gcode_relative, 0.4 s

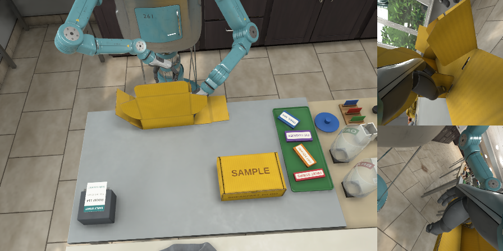R 298 4 836, 24 1 -97, -4 100 0, 64, tips 15 5 125, 21 83 125, 4 85 125. L 495 115 807, 47 -12 -87, -2 99 -15, 0, tips 13 -38 123, 21 -50 125, 3 -49 125. Base. Camera 1277 122 1950, -54 -2 -84, 5 100 -5

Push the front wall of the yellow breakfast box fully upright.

T1 G91 G1 X46.4 Y3.7 Z7.6 A0.0 B0.0 C0.0 S41.3
T1 M100 (thumb) -0.1 8.0 0.0
T1 M100 (index) 0.0 -2.7 0.0
T1 M100 (middle) 0.1 -6.3 0.1
T2 G91 G1 X0.0 Y0.0 Z0.0 A0.0 B0.0 C0.0 S0.5
